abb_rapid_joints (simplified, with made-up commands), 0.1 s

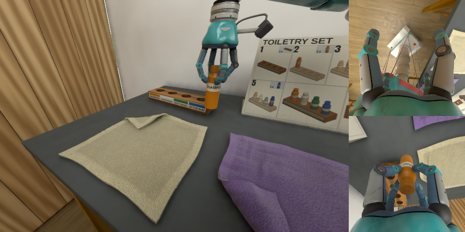R joints 67 67 -50 111 91 -99 -10, 433 -286 139, 0 1 -100, 38 93 1, 32, tips 0 -23 122, 23 0 123, 0 22 123, -22 0 123. L joints 104 77 -80 142 -69 81 85, 286 225 187, -1 0 -100, 100 1 -1, 126, tips 0 73 123, 73 0 123, 0 -73 123, -73 0 123. Torso joints 385. Base. Head -25 28. Camera 160 -38 205, 80 -37 -46, -42 -91 0
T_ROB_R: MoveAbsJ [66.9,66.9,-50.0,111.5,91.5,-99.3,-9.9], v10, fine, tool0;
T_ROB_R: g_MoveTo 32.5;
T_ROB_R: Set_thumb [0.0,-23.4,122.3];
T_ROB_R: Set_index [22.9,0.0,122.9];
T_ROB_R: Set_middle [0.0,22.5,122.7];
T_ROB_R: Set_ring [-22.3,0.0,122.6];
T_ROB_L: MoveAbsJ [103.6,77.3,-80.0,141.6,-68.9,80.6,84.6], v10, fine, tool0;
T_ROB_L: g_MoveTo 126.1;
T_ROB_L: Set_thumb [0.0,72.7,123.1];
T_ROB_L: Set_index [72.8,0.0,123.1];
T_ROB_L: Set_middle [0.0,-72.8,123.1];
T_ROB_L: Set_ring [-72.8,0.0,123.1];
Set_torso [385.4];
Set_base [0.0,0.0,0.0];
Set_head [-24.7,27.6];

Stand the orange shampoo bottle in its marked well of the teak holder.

T_ROB_R: MoveAbsJ [66.9,66.9,-50.0,111.6,91.5,-99.4,-9.8], v400, fine, tool0;
T_ROB_R: g_MoveTo 17.5;
T_ROB_R: Set_thumb [0.0,-13.2,117.6];
T_ROB_R: Set_index [6.9,-2.0,115.9];
T_ROB_R: Set_middle [-1.0,7.4,116.7];
T_ROB_R: Set_ring [-6.3,-2.0,116.6];
T_ROB_L: MoveAbsJ [103.5,77.5,-80.0,141.8,-68.9,80.6,84.5], v150, fine, tool0;
Set_base [22.0,-3.6,5.7];
